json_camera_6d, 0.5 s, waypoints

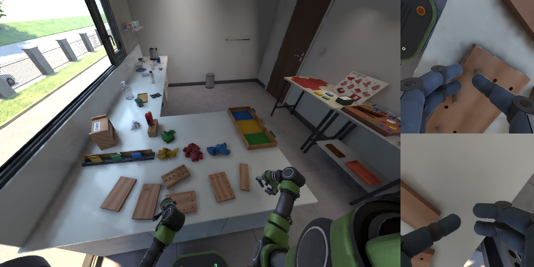R 393 337 817, 1 75 66, 66 49 -57, 14, tips 0 -16 130, 12 15 130, -12 14 130. L -168 443 757, -8 63 77, -56 -67 49, 12, tips 0 15 145, 12 -15 147, -12 -14 147. Base. Head -6 43. Camera 1710, 0 -73 -69
{"right": {"position": [0.393, 0.337, 0.817], "rotation": [0.752, -0.446, 0.485, 0.659, 0.494, -0.568], "gripper": 0.014, "thumb": [0.000, -0.016, 0.130], "index": [0.012, 0.015, 0.130], "middle": [-0.012, 0.014, 0.130]}, "left": {"position": [-0.168, 0.443, 0.757], "rotation": [-0.826, 0.394, -0.403, -0.558, -0.670, 0.489], "gripper": 0.012, "thumb": [0.000, 0.015, 0.145], "index": [0.012, -0.015, 0.147], "middle": [-0.012, -0.014, 0.147]}, "base": [0.000, 0.000, 0.000], "head": [-0.103, 0.756]}

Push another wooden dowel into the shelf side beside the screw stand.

{"right": {"position": [0.392, 0.336, 0.818], "rotation": [0.752, -0.445, 0.486, 0.659, 0.493, -0.569], "gripper": 0.014, "thumb": [0.000, -0.016, 0.129], "index": [0.012, 0.015, 0.131], "middle": [-0.012, 0.014, 0.130]}, "left": {"position": [-0.165, 0.372, 0.768], "rotation": [-0.827, 0.390, -0.404, -0.560, -0.640, 0.527], "gripper": 0.014, "thumb": [0.000, 0.017, 0.146], "index": [0.012, -0.015, 0.147], "middle": [-0.012, -0.014, 0.147]}, "base": [0.000, 0.000, 0.000], "head": [-0.103, 0.756]}
